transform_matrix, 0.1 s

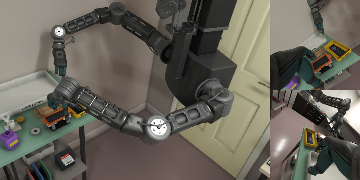R 593 -331 94, 12 -1 -99, 8 100 0, 39, tips 15 10 124, 15 84 126, 6 44 74, -10 40 66. L 654 -20 126, 1 0 -100, -32 95 0, 84, tips 15 3 124, 24 -96 125, 7 -97 125, -10 -40 66. Base. Camera 743 818 907, -36 -70 -62, -91 39 9
right matrix: -0.990 0.076 0.119 0.593 0.076 0.997 -0.005 -0.331 -0.119 0.004 -0.993 0.094; gripper: 0.039; thumb: 0.015 0.010 0.124; index: 0.015 0.084 0.126; middle: 0.006 0.044 0.074; ring: -0.010 0.040 0.066
left matrix: -0.947 -0.322 0.006 0.654 -0.322 0.947 0.004 -0.020 -0.007 0.002 -1.000 0.126; gripper: 0.084; thumb: 0.015 0.003 0.124; index: 0.024 -0.096 0.125; middle: 0.007 -0.097 0.125; ring: -0.010 -0.040 0.066
base: 0.000 0.000 0.000

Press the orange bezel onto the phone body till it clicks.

right matrix: -0.990 0.076 0.118 0.593 0.076 0.997 -0.007 -0.332 -0.118 0.003 -0.993 0.094; ring: -0.010 0.041 0.066
left matrix: -0.947 -0.321 -0.001 0.644 -0.321 0.947 0.002 0.021 0.000 0.003 -1.000 0.138; gripper: 0.085; ring: -0.010 -0.040 0.067
